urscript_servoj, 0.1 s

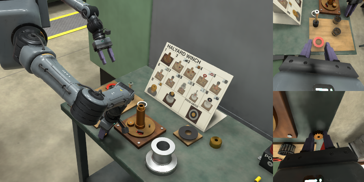R joints 70 63 -103 115 -64 -1 4, 295 -264 19, -25 25 -94, -72 -70 1, 32. L joints 67 70 -88 127 -36 -1 -115, 403 137 158, 22 -68 -70, -95 -31 0, 44. Torso joints 487. Base. Camera 121 -1312 1050, 24 77 -60, 96 -27 3
servoj([1.2210, 1.1052, -1.8020, 2.0139, -1.1098, -0.0138, 0.0721]) # right
rq_move(167) # right
servoj([1.1663, 1.2162, -1.5377, 2.2174, -0.6253, -0.0249, -1.9992]) # left
rq_move(136) # left
set_torso([0.487])
set_base([0.000, 0.000, 0.0000])

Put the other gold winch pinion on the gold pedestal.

servoj([1.2297, 1.1117, -1.7967, 2.0220, -1.1200, -0.0074, 0.0760]) # right
rq_move(255) # right
